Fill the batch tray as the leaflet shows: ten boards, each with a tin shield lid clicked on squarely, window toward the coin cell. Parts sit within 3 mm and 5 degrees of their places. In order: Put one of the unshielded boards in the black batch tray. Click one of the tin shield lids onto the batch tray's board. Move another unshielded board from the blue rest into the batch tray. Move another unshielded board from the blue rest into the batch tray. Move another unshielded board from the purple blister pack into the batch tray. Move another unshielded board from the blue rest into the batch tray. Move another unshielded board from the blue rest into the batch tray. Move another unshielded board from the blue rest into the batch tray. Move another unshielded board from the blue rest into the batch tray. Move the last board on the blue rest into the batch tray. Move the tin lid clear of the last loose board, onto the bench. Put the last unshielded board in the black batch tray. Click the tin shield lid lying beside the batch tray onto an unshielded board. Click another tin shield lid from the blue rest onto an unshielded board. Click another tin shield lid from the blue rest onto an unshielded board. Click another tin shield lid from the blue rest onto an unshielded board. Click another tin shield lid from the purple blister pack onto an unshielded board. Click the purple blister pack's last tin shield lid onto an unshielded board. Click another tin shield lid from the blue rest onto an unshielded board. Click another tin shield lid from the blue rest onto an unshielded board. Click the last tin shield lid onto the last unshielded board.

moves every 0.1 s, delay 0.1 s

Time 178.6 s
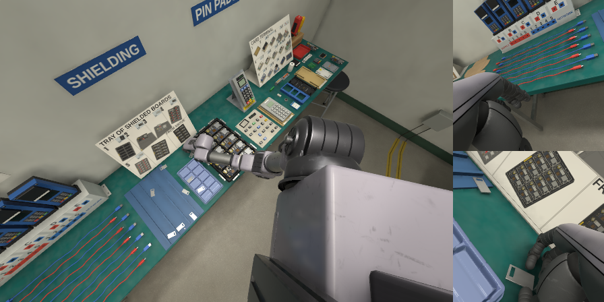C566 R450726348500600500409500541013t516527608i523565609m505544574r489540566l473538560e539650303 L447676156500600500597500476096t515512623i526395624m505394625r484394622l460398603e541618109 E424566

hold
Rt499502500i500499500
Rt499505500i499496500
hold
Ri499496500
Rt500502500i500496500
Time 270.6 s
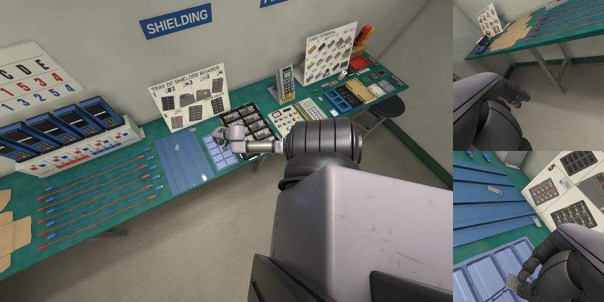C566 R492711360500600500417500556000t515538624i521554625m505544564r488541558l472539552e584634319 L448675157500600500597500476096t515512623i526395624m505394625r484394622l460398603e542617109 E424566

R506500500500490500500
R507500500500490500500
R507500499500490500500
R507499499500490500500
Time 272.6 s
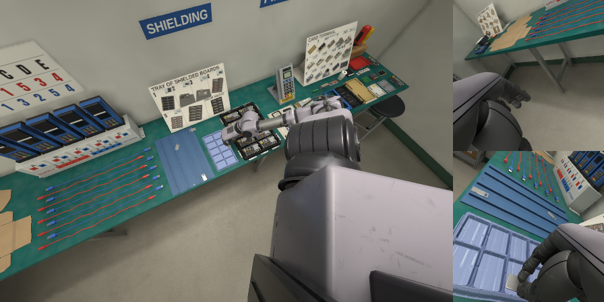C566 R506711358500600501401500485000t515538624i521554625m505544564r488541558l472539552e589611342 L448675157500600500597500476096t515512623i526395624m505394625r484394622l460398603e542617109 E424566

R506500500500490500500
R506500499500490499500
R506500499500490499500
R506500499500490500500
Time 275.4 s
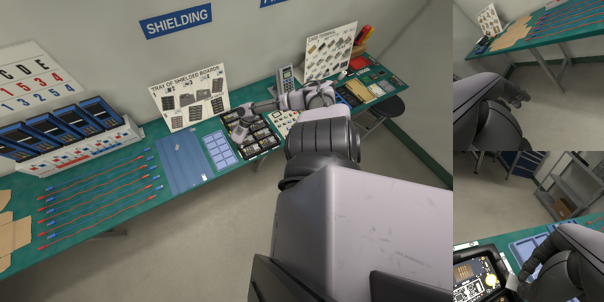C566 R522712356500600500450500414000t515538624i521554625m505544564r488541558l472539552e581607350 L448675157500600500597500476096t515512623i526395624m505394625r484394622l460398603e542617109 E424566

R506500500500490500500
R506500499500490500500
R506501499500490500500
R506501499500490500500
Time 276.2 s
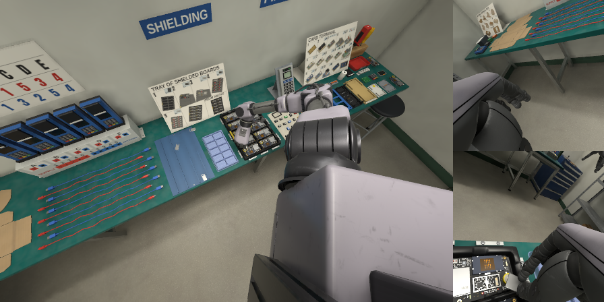C566 R528712356500600500478500402000t515538624i521554625m505544564r488541558l472539552e580610349 L448675157500600500597500476096t515512623i526395624m505394625r484394622l460398603e542617109 E424566

R506500499500490499500
R506501500500490499500
R507501499500490500500
R507501499500490500500
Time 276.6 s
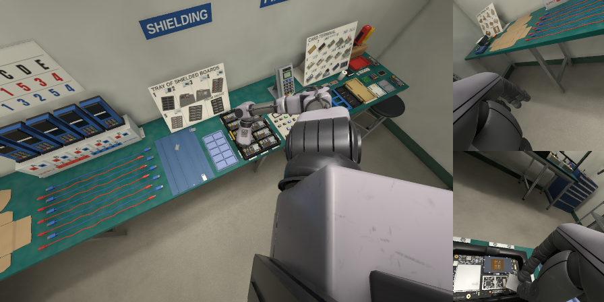C566 R530713356500600500493500400000t515538624i521554625m505544564r488541558l472539552e579612348 L448675157500600500597500476096t515512623i526395624m505394625r484394622l460398603e542618109 E424566

R507501499500490500500
R506502499500490500500
R506502500500490500500
R506501500500491500500
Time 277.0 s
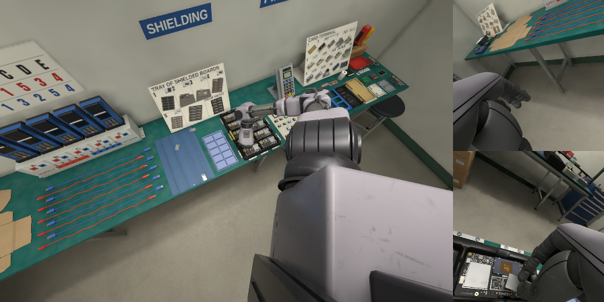C566 R533713355500600500508500400000t515538624i521554625m505544564r488541558l472539552e579614346 L448675157500600500597500476096t515512623i526395624m505394625r484394622l460398603e542618109 E424566

R506501499500491500500
R506502499500490500500
R506504499500491500500
R505504499501493499500
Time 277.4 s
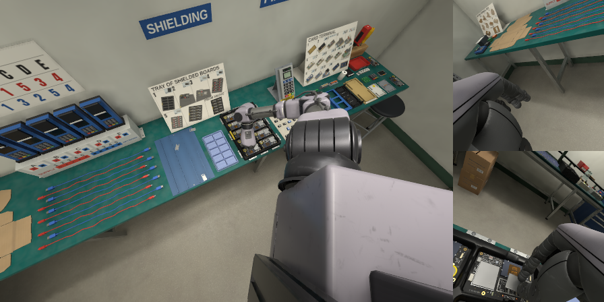C566 R536714355499600499522500402000t515538624i521554625m505544564r488541558l472539552e579616345 L448675157500600500597500476096t515512623i526395624m505394625r484394622l460398603e542618109 E424566

R503503499500496499500
R501501500500498500500
R500500501
hold
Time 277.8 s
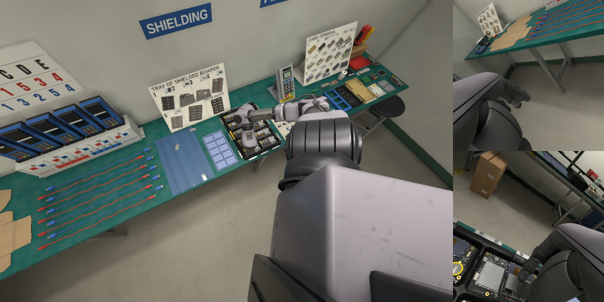C566 R537715355500600500527500404000t515538624i521554625m505544564r488541558l472539552e579617344 L448675157500600500597500476096t515512623i526395624m505394625r484394622l460398603e542617109 E424566

R500501500
R500504502
R499507503
R498508501
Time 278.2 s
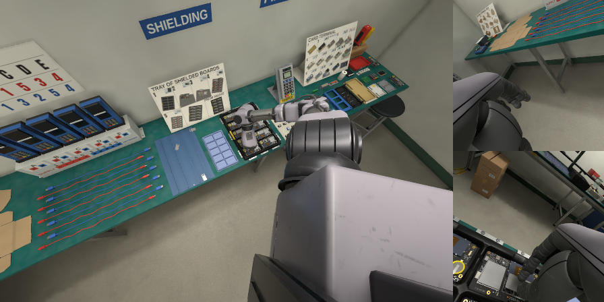C566 R537716355500600500527500404000t515538624i521554625m505544564r488541558l472539552e578619342 L448675157500600500597500476096t515512623i526395624m505394625r484394622l460398603e542617109 E424566

R500506500
R500503500
R500502500
R500503499
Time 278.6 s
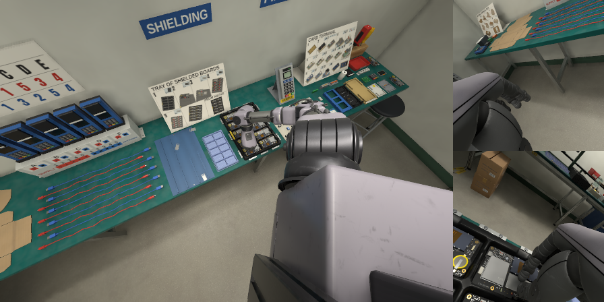C566 R537718356500600500527500404000t515538624i521554625m505544564r488541558l472539552e577621341 L448675157500600500597500476096t515512623i526395624m505394625r484394622l460398603e542617109 E424566

R500505498
R500507498
R501509498
R501511497
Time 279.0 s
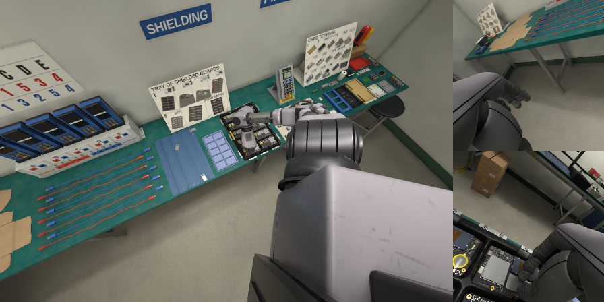C565 R537719355500600500528500404000t514537624i521553625m505544564r488541558l472539552e577622340 L448675157500600500597500476096t515512623i526395624m505394625r484394622l460398603e542618109 E424566

R501513497
hold
hold
hold
R501512497m500501500r500501499
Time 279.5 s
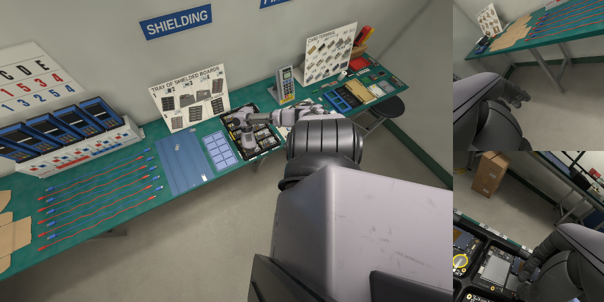C565 R537719355500600500528500404000t514537624i521553625m505544564r488541558l472539552e577622340 L448676157500600500597500476096t515512623i526395624m505394625r484394622l460398603e542618109 E424566

R500507498t501504499i500498499m500500502r500500501l500500501
R500502500t501499500i500503500m500500506r500499505l500499505
R499496500t501496500i501507501m500500506r500498507l500498507
R498489500t501495500i501507501m500500506r500499506
R495485500m500500505r500500504
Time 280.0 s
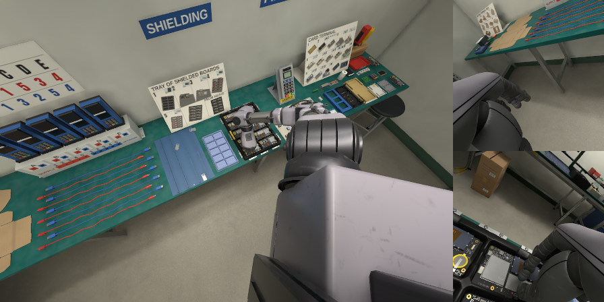C566 R537718355500600500527500404000t515535624i521557625m505544570r489540563l473538558e578619342 L448675157500600500597500476096t515512623i526395624m505394625r484394622l460398603e542617109 E424566

R491486499
R493492498
hold
R500500499
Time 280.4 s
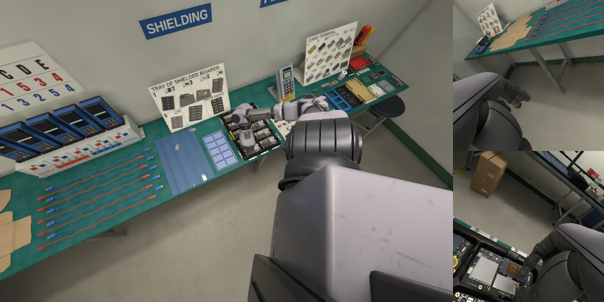C566 R534713355500600500527500404004t515533624i522560626m505544574r489540566l473537559e578617344 L448675157500600500597500476096t515512623i526395624m505394625r484394622l460398603e542617109 E424566

hold
R499499500
R497492499500502500500
R492486495500506500500
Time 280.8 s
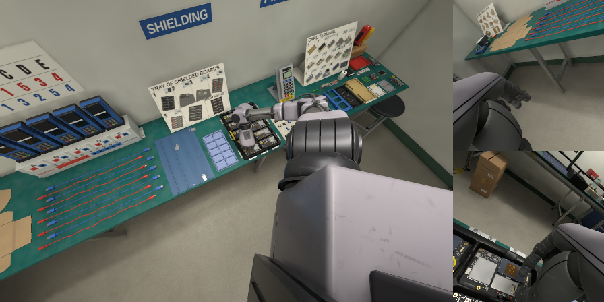C566 R533712354500600500526500404004t515533624i522560626m505544574r489540566l473537559e579615345 L448675157500600500597500476096t515512623i526395624m505394625r484394622l460398603e542617109 E424566

R478487486500516500500
R464493477499525500500
R455496472499530500500
R453498471500531500500
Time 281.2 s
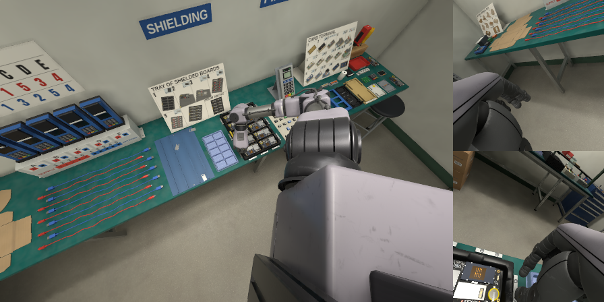C566 R520708346501600500495500400004t515533624i522560626m505544574r489540566l473537559e579614346 L448675157500600500597500476096t515512623i526395624m505394625r484394622l460398603e542617109 E424566

R452499470500532501500
R453500470500532501500
R453501471500532501500
R453502471500532501500
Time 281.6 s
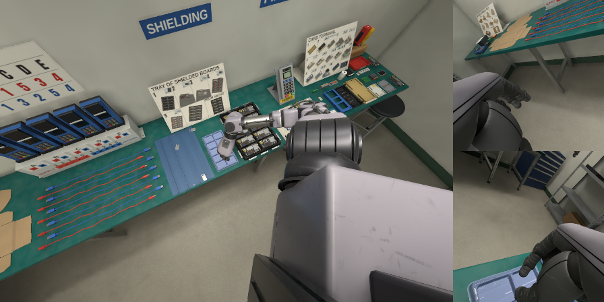C566 R500708333501600500449500414004t515532624i522560626m505544574r489540566l473537559e579624337 L448675157500600500597500477096t515512623i526395624m505394625r484394622l460398603e542618109 E424566

R453502470500531501500
R453503470500531501500
R453505471500531501500
R457506473501529501500
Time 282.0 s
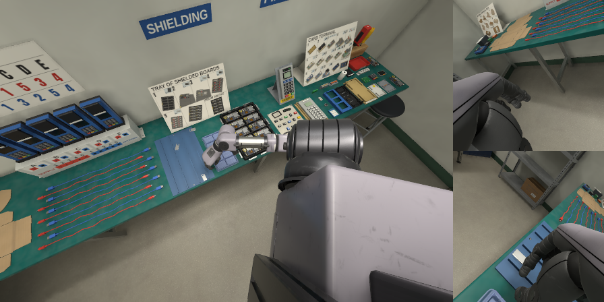C566 R480709321500600499416499445004t515532624i522560626m505544574r489540566l473537559e574641314 L448675157500600500597500477096t515512623i526395624m505394625r484394622l460398603e542618109 E424566

R466507478501523500500
R477508485501515500500
R489506494501508500500
hold
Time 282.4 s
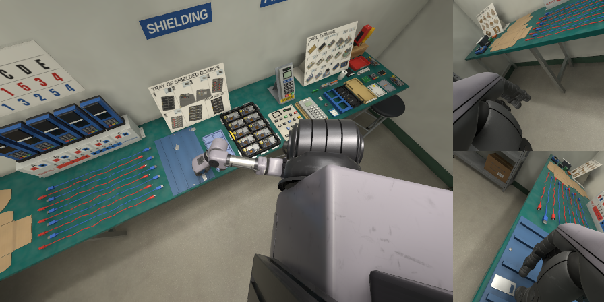C566 R470712314500600499405500467004t515532624i522560626m505544574r489540566l473537559e566649297 L448675157500600500597500476096t515512623i526395624m505394625r484394622l460398603e542618109 E424566

hold
hold
R501506497
R502512495
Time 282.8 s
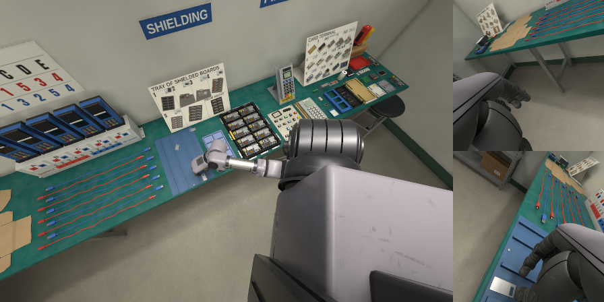C566 R470713314500600499405500468004t515532624i522560626m505544574r489540566l473537559e566649296 L448675157500600500597500476096t515512623i526395624m505394625r484394622l460398603e542617109 E424566

R503516494501499500500
R502516495
R501514497
R500509500
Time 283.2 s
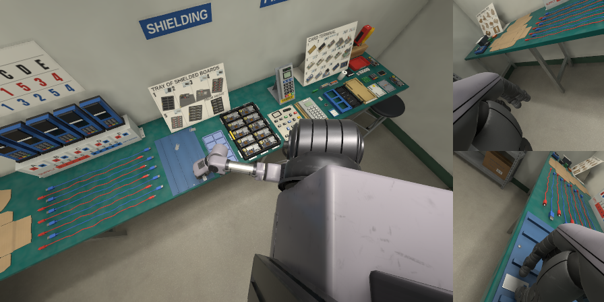C566 R471719312500600500406500467004t515532624i522560626m505544574r489540566l473537559e565649293 L448675157500600500597500476096t515512623i526395624m505394625r484394622l460398603e542617109 E424566

R500504501
R501502500
Rt499499501
Rt499500501i500499500
Rt499504500i499495500
Rt500505500
Rt500505500i500494500
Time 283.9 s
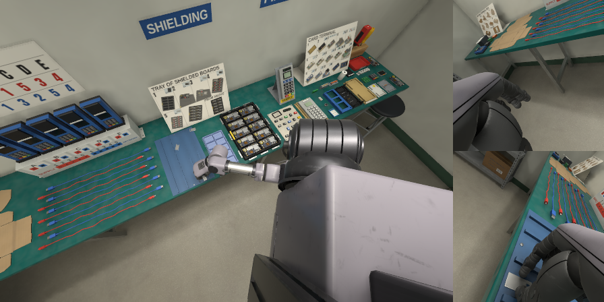C566 R470720312500600500406500467001t515535624i521559626m505544574r489540566l473537559e564650293 L448675157500600500597500476096t515512623i526395624m505394625r484394622l460398603e542618109 E424566

Rt500504500i499493499
Rt500505500i499492499
Rt500501500i499493499
Rt501504498i500494497m500500499r500500499l500500499
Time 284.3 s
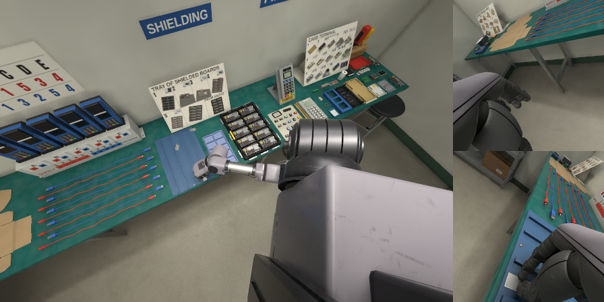C566 R470720312500600500406500467000t515539625i521553626m505544574r489540566l473537559e564650293 L448675157500600500597500476096t515512623i526395624m505394625r484394622l460398603e542618109 E424566

Rt501506497i500493496m500500497r500500497l500500497
R502497500
R502492500m500500497r500500497l500500497
R501486500m500500497r500500497l500500498
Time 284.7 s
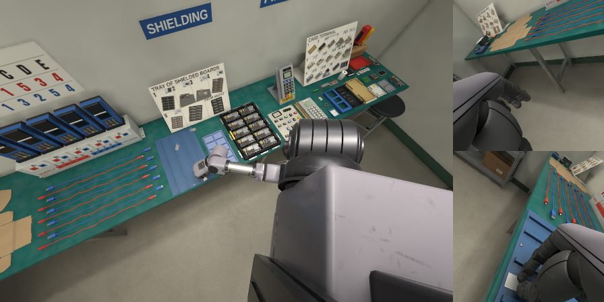C566 R471719312500600500406500467000t515538624i521553625m505544572r489540563l473537557e565649293 L448675157500600500597500476096t515512623i526395624m505394625r484394622l460398603e542617109 E424566

R499484500m500500497l500500498
R499489501m500500497r500500497l500501498
hold
R500499500m500500497r500501498
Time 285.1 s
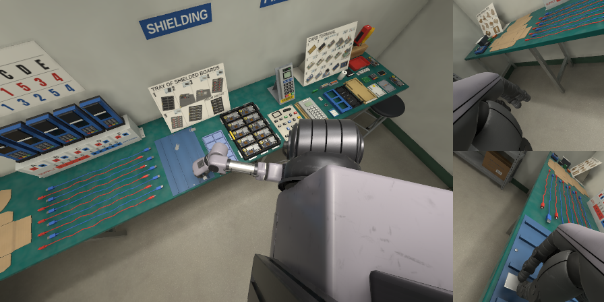C566 R471714312500600500406500467000t515538624i521553625m505544568r489540560l473538554e566649294 L448675157500600500597500476096t515512623i526395624m505394625r484394622l460398603e542617109 E424566

Rm500500497l500501499
R501500500
R506498504500497500500m500501499r500501499l500501499
R513496508500494500500
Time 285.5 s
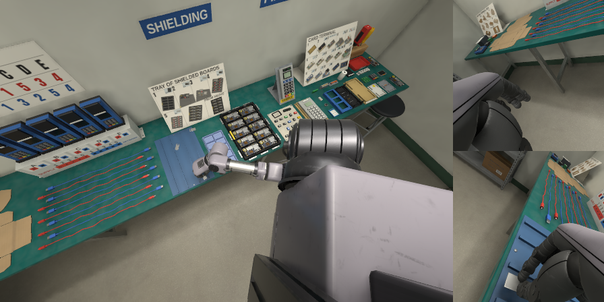C566 R471714312500600500406500467000t515538624i521553625m505544565r488541558l473539553e567649295 L448675157500600500597500476096t515512623i526395624m505394625r484394622l460398603e542617109 E424566

R518496511500491500500
R520497512499490500500
R520498512499491500500
R521498513500490500500
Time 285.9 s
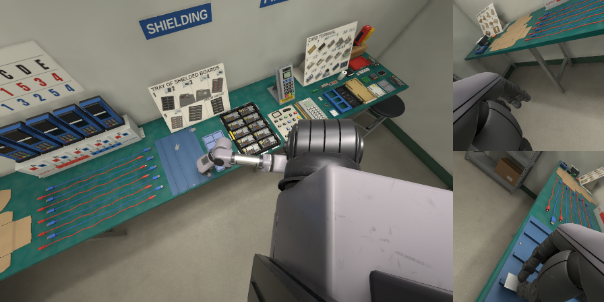C566 R478712317500600500411500455000t515538624i521553625m505545564r488542558l472539552e574644306 L448675157500600500597500476096t515512623i526395624m505394625r484394622l460398603e542617109 E424566

R521499513500490500500
R521499513500490500500
R521499513499491499500
R520499512499491499500
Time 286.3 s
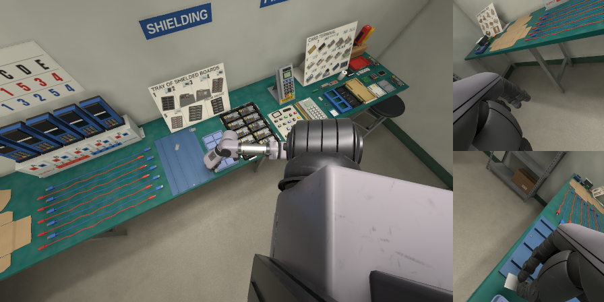C566 R488712322500600501419500442000t515538624i521553625m505545564r488542558l472539552e580637318 L448675157500600500597500476096t515512623i526395624m505394625r484394622l460398603e542617109 E424566

R521499513500490500500
R520499513500490500500
R521500513500490500500
R521500513500490500500
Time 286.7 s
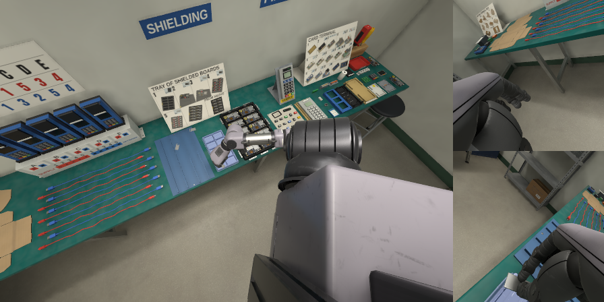C566 R496711328500600500428500431000t515538624i521553625m505545564r488542558l472539552e583628329 L448675157500600500597500476096t515512623i526395624m505394625r484394622l460398603e542617109 E424566

R521500513499490500500
R521500513499490500500
R520500512500491499500
R520500512500491499500
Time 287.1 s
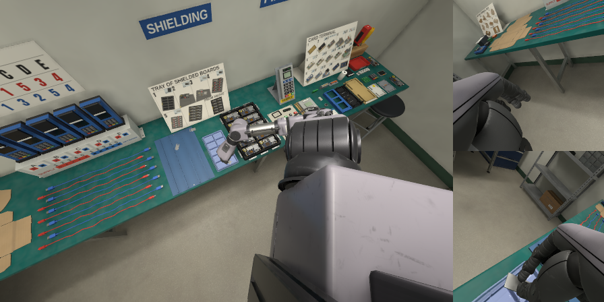C566 R505711333500600500439500421000t515538624i521553625m505545564r488542558l472539552e585620338 L448675157500600500597500476096t515512623i526395624m505394625r484394622l460398603e542617109 E424566

R521500513500490500500
R521500513500490500500
R521500512499490499500
R520500512499490500500
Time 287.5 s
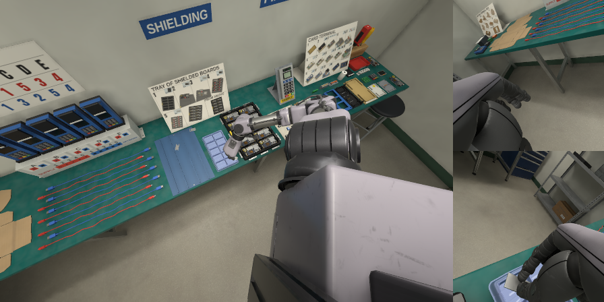C566 R515711339500600500451500413000t515538624i521553625m505545564r488542558l472539552e585613344 L448675157500600500597500476096t515512623i526395624m505394625r484394622l460398603e542617109 E424566

R520500513500490500500
R521501513500490499500
R521501513500490499500
R521500512500491500500
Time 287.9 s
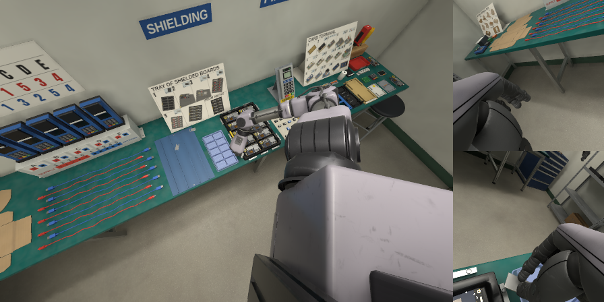C566 R523712344500600500465500406000t515538624i521553625m505545564r488542558l472539552e584608348 L448675157500600500597500476096t515512623i526395624m505394625r484394622l460398603e542617109 E424566

R521500513500491500500
R522501513500490499500
R520501512500490499500
R520501512500490500500
